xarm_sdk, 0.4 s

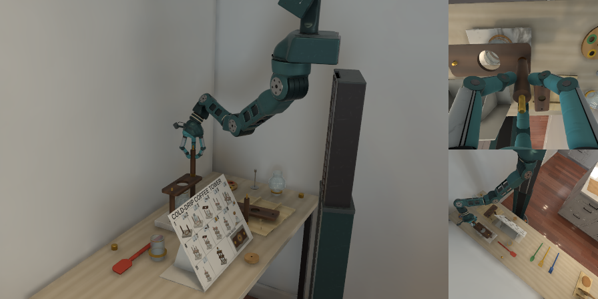R 477 -360 281, -1 0 -100, -78 -62 1, 21, tips 0 -20 151, 15 9 150, -16 9 151. Base. Camera 82 1689 1094, 12 -93 -35, -99 -14 3
arm.set_servo_cartesian([477.1, -360.5, 280.9, 179.6, 0.0, -51.5])
arm.set_gripper_position(120)
arm.move_thumb(0.0, -20.4, 151.1)
arm.move_index(14.7, 8.5, 150.4)
arm.move_middle(-16.3, 9.4, 151.1)
base.move(0.0, 0.0, 0.0)

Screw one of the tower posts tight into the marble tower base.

arm.set_servo_cartesian([477.5, -360.0, 281.3, 179.6, -0.1, -67.5])
arm.set_gripper_position(15)
arm.move_thumb(0.0, -2.6, 142.2)
arm.move_index(-8.8, -5.4, 135.8)
arm.move_middle(9.0, -5.3, 135.7)
